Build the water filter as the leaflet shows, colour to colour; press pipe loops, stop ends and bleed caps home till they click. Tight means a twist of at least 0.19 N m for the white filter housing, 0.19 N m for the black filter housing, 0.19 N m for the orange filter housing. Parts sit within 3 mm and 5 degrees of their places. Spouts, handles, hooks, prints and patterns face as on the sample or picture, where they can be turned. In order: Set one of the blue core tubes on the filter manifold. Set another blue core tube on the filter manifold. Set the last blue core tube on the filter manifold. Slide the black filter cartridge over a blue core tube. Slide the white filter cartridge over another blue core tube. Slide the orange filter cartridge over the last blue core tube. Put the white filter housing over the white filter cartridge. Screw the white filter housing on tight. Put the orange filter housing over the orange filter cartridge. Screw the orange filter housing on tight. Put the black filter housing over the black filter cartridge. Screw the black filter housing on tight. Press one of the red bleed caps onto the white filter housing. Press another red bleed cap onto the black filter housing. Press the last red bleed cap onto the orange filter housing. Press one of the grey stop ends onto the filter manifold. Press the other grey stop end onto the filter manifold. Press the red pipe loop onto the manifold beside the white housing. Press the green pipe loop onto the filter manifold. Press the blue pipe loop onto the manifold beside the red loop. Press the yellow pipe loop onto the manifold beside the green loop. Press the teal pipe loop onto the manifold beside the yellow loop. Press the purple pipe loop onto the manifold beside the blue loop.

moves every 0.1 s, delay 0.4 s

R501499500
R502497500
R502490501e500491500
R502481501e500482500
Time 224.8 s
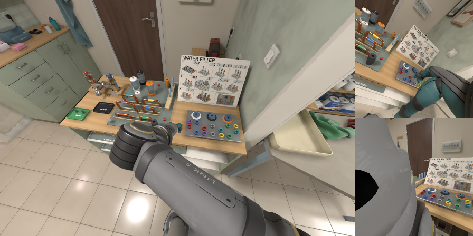C554 R497597291500600500552500585081t513490603i518589604m503590605e550548222 E532554

R501474501e500475500
R501473500e500475500
R501476500e500476500
R501484500e500481500
hold
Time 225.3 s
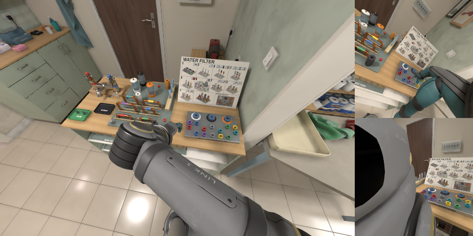C554 R497596291500600500552500585081t513490603i518589604m503590605e550548222 E532554

hold
hold
hold
hold
hold
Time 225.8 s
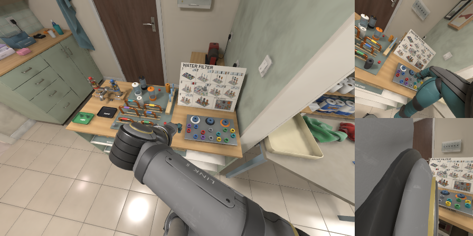C554 R497597290500600500552500585081t513490603i518589604m503590605e550548222 E532554

B500505503
B500515509
B501526516
B501537522
B501546527
B500554532
R500500501 B500560536
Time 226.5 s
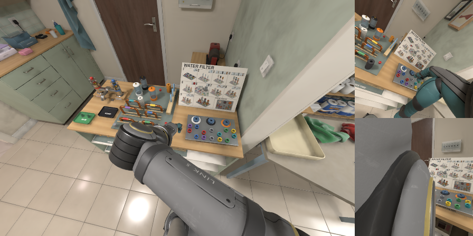C554 R496597291500600500552500585081t513490603i518589604m503590605e549548222 E532554

B500565539
B500569541
B500571542
B500570542
B500568541
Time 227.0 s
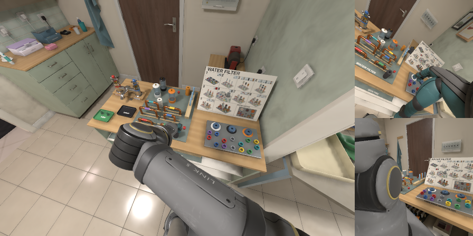C554 R497597291500600500552500585081t513490603i518589604m503590605e547548224 E532554

B500565539
B501559536
B501552531
B501544526
B500535521
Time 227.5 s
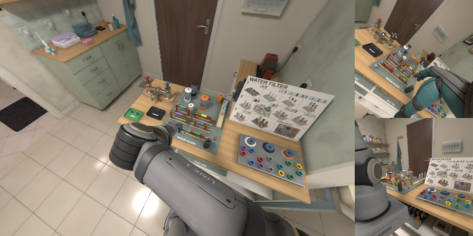C554 R497597290500600500552500585081t513490603i518589604m503590605e550548222 E532554

B500524515
B500513508
hold
hold
hold
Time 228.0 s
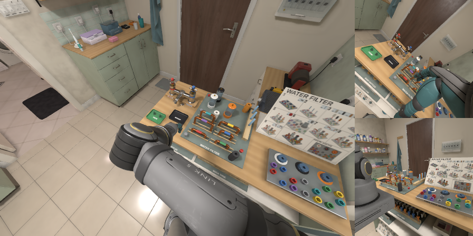C554 R497597290500600500552500585081t513490603i518589604m503590605e551548221 E532554

hold
hold
hold
hold
E492499
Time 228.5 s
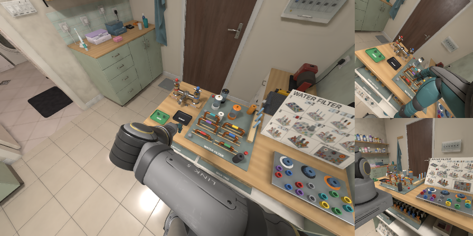C554 R497597290500600500552500585081t513490603i518589604m503590605e550548222 E532554

E470498
E437496
E402494
E376492
E365491
E370491
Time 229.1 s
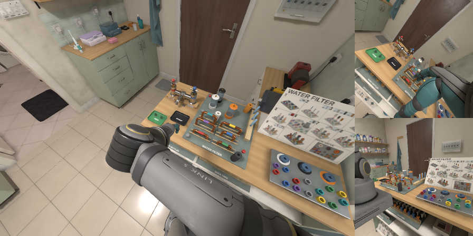C554 R493597290500600500547500588081t513490603i518589604m503590605e550548224 E529554

E390493
E424495
hold
hold
hold
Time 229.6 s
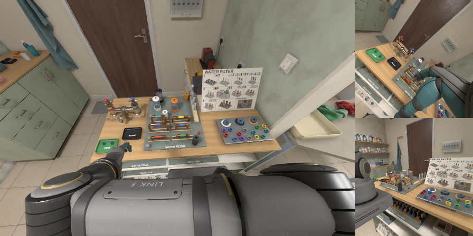C552 R459598271500600500486500599081t513490603i518589604m503590605e544549252 E493552

hold
hold
hold
R501499503
R504499513500501500500t500506501i500494501m500494500
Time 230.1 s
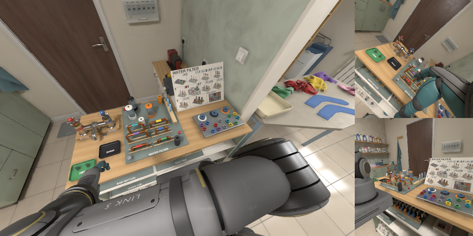C551 R451598261500600500466500594081t513490603i518589604m503590605e538549259 E481551

R508499526t500511501i500489501m500488500
R513503542500502500500t500511501i500488501m500488500
R516508553500503500500t500512500i500489500m500488500
R517512559500503500500t500511500i500489500m500488500
R517514560500503500500t500512500i500489500m500488500
R518516560500503500500t500513500i500489500m500488500
R518517559500503500500t500511500i500490500m500489500
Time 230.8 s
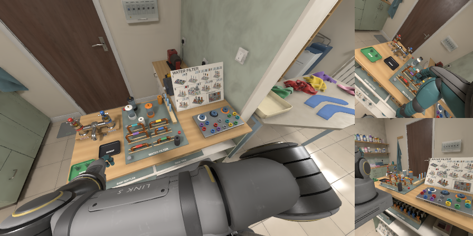C551 R454599271500600500468500595065t513500605i518577606m503578605e544550257 E481551

R518518559500503500500t500505499i500496499m500498499
R518518559501504500500t502520495i500486497m500493498
R518518559501504500500t500502500i500498500m500498500
R517518559t501509499i500493499m500496500
R517519559500503500500t502520492i499486495m500491497
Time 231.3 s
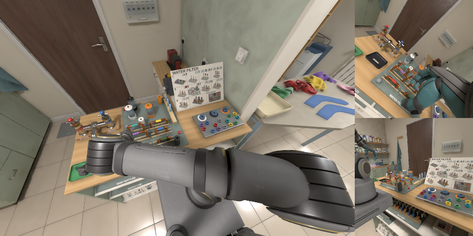C551 R461605296500600500472501596034t513516605i518563606m503562605e547552256 E481551

R517519559500503500500t499495501i500503501m500501501
R517520559501504500500t499490502
R517520558501503501500m500505502
R517520558501503501500
R517520558501503500500
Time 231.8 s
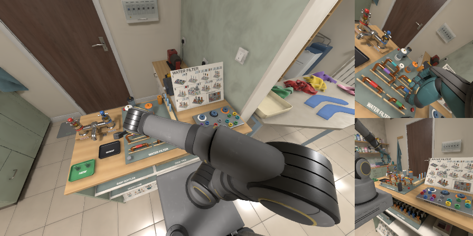C551 R468614322500600499477501597011t514530602i517551603m503556604e543550258 E481551

R517521559501504500500
R516522559
R516522558500503501500
R516522558500503500500
R517523558501504500500
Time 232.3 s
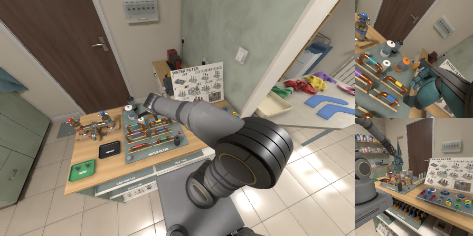C551 R477624352500600500483500598025t513520604i518558606m503558605e530548272 E481551

R516524557501504500500
R515524553
R513522547500502501500
R509520536501502501500
R506517525
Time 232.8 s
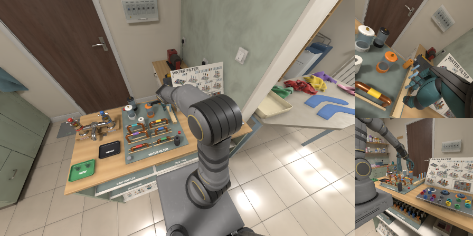C551 R483633375500600499487501599026t513520604i518558606m503558605e521551287 E481551

R503511513501501500500
hold
hold
hold
R498503502
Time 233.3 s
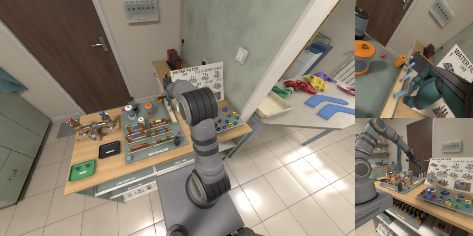C551 R489644395500600500491500600026t513520604i518558606m503558605e516560304 E481551

R497507503
R497510503
R499511501
R500512500
R501512500
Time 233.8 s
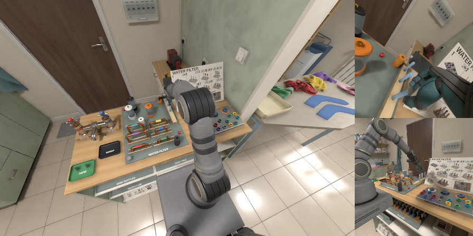C551 R489645396500600500492500600026t513520604i518558606m503558605e516561305 E481551

R501512500
R501511500
R500511500
R500510500
R500507500
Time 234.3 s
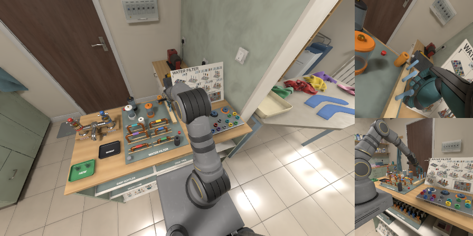C551 R488651397500600500492500600026t513520604i518558606m503558605e514563307 E481551

hold
hold
hold
hold
hold
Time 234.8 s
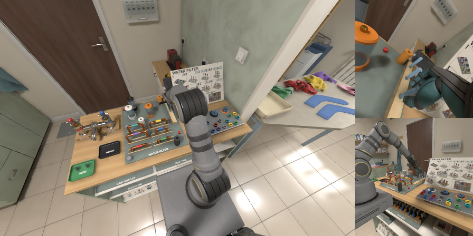C551 R488655397500600500492500600026t513520604i518558606m503558605e513564308 E481551

R501499501
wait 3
Rt500503500i500496500m500497500
Rt500505500i500494500m500495500
Ri500494500m500495500
Rt500504500i500493500m500495500
Rt500504500i500493500m500495500
Ri500493499m500495500
Rt500504500i500493499m500495500
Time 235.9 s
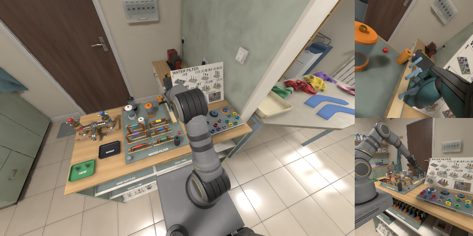C551 R488655397500600500492500600017t513524604i518553606m503554605e513564308 E481551

Rt500504500i500494500m500495500
Rt500504500m500495500
Rt500503499i500499499m500499499
Rt500507498i499497498m500498498
Rt501511496i499495497m500497497
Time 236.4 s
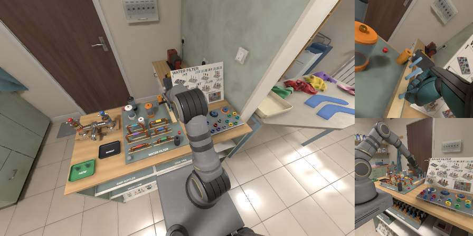C551 R488655397500600500492500600006t513528605i518544606m503548606e513564308 E481551

hold
Ri500494498m501495498
Rt500506498i500497499
hold
Rm500495498
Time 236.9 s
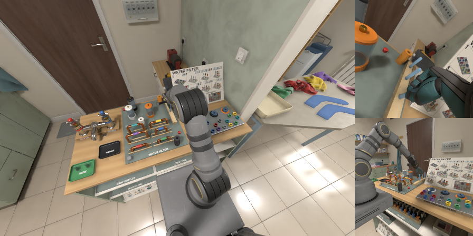C551 R488655397500600500492500600002t513530604i517542604m503548605e513564308 E481551

hold
R501499500
R501498500
R501496500
R500488500
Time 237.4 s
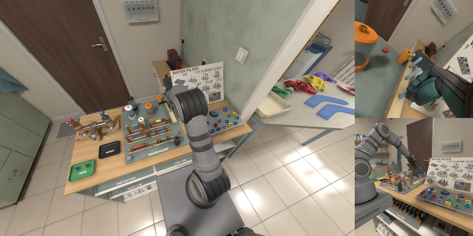C551 R488655397500600500492500600002t513530604i518542604m503548605e513564308 E481551

R502479500
R512471497
R525469495
R540474492
R549483490
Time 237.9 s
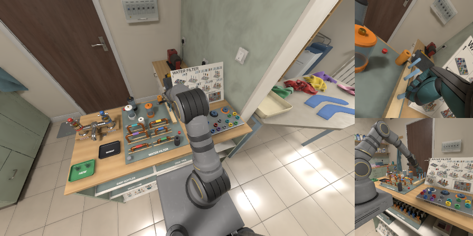C551 R488651397500600500492500600002t513530604i518542604m503548605e514563307 E481551

R555490488
R556494488
R556496488
R556498488
R556500488
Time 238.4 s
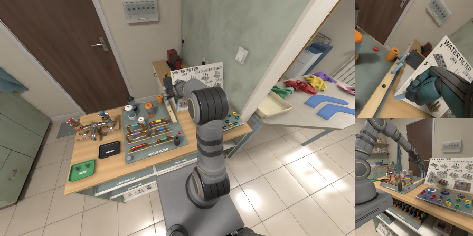C551 R503641394500600500492500600002t513530604i518542604m503548605e523557301 E481551

R555503488
R551505489t499506498i500499500
R544507491
R533510493
R523511496
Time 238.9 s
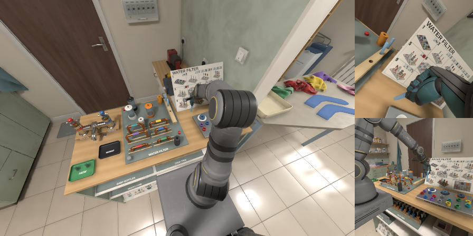C551 R531640388500600501492499600002t513530604i518542604m503548605e537553294 E481551

R512509498
hold
Rt500507498i500498499m500494498
hold
hold
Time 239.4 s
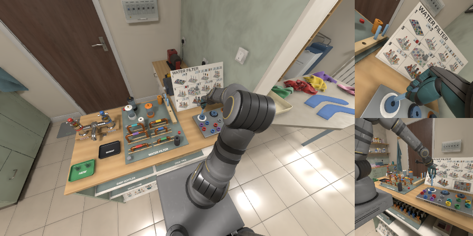C551 R545644385500600500492500600002t513530604i518542605m503548605e543554294 E481551

R501503499500500499500t500508498i499498499m501494497
R502506497m501493497
R502508497501500499500i499497499
R501507499
R500507501
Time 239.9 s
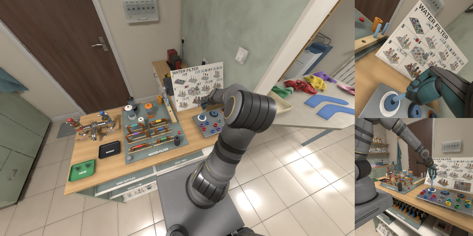C551 R546645385500600500492500600001t513531604i518541604m503548606e544554294 E481551

R499507501t499509497m501493496
R500506501
R500505500
R500504500
hold
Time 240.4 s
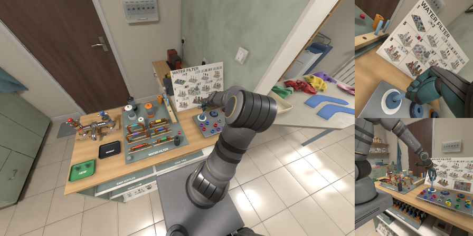C551 R546648384501600501492499600001t513531604i517541605m503548606e545555295 E481551

hold
R500503500t500514495i500495498m501491496
R500504500t501515494i500494497m501490495
R500506500t501516494
R500507500
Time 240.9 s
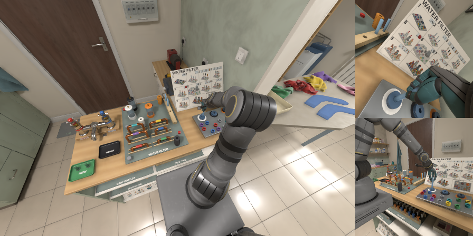C551 R546649384501600501492499600001t513531604i517541604m503548605e546555296 E481551

R499509500t500515494i499495498
R499510500
R499510500
R500509500
hold
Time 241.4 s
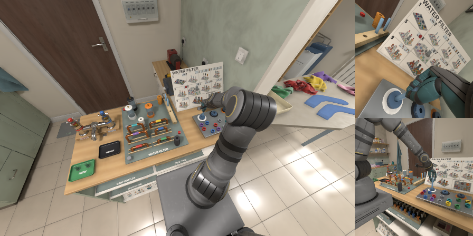C551 R546650384501600502492498600000t513531604i518540604m504548605e546556296 E481551

hold
R500503500t500511496i500496499m500492497
R500501500t500504499i500499500m500497499
R500500500t500499500i500501500m500501500
R500497500t500499500i500502500
R500487500t500498500i500502500m500502500
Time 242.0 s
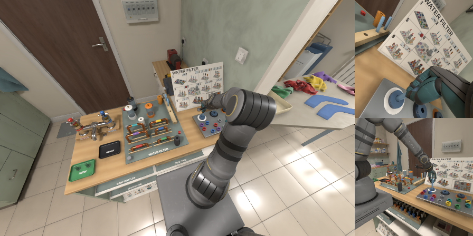C551 R546652384501600502492498600000t513532604i517540604m504548605e547556297 E481551

R498475500t500498500i500503500m500502500
R488466499t500494500i500508500m500505499
R475466497t500491500i500516500m500508499
R459475497t500493500i500514501m500507500
R448485498499500500500i500510501
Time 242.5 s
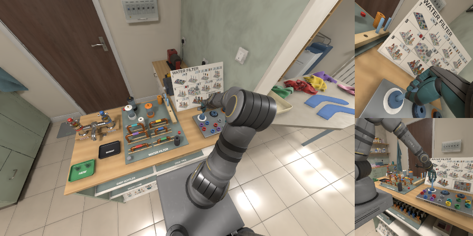C551 R546649384501600501492499600005t513529604i518542605m504551606e546556296 E481551

R441494501m499501500
R440498505
R441500512500500501500
R443502519t500499500
R446504526
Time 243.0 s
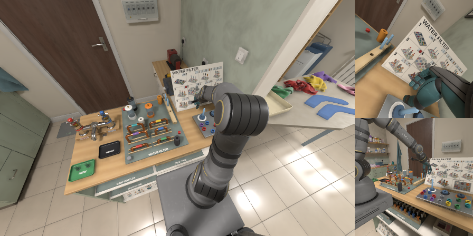C551 R528637383501600501492499600024t513521604i518558605m504559605e534551289 E481551

R448505531
R453506537
R457508541500500501500
R464510541
R470511538
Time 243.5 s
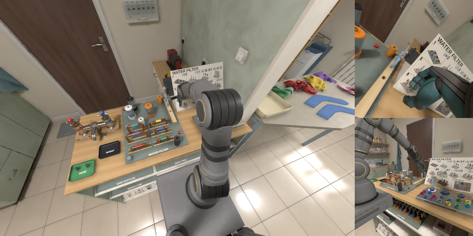C551 R504638390501600500491500600025t513520604i518558605m503558605e527554295 E481551

R479512530
R487512522
R494508512
hold
hold
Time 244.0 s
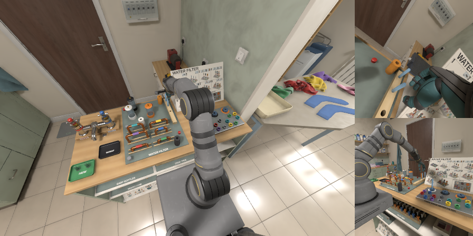C551 R485643408500600500492500600025t513520604i518558605m503558605e517568314 E481551

hold
R502505500
R504509501
R503513501
R502512501
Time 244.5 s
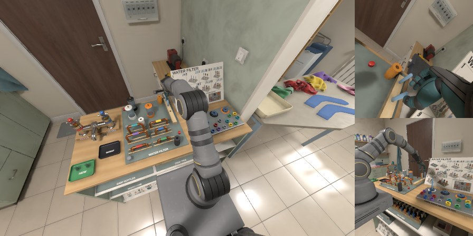C551 R483645411500600500492500600025t513520604i518558605m503558605e515571317 E481551

R500512500
R501511500
R501512500
R501511500
R500511500
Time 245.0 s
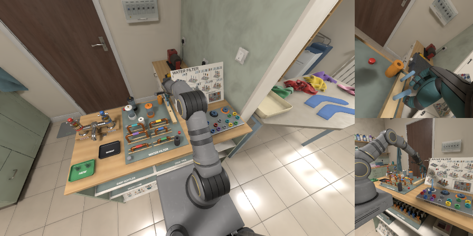C551 R484650411500600500492500600025t513520604i518558605m503558605e515572318 E481551

R500510500
R500507500
hold
hold
R501500500
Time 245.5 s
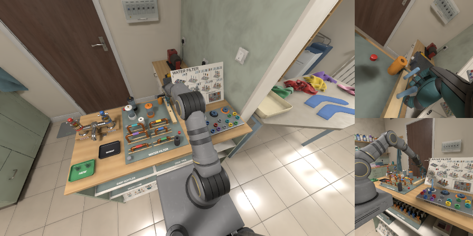C551 R484655411500600500492500600025t513520604i518558605m503558605e514575319 E481551

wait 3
Rt500504500i500495500m500496500
hold
Ri500495500m500496500
Rt500503500i500495500m500496500
Rt499503500i500495500m500496500
Ri500494500m500496501
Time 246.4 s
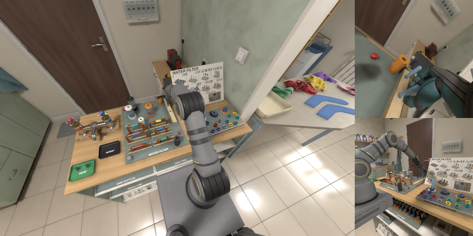C551 R484656411500600500492500600020t513522604i518555605m503556605e514575319 E481551

Rt500503500i500494499m500495500
Rt500503501i500494500m500495500
Rt500499501i500499500m500494500
Rm500495500
Rt500503499i500497499m500499500
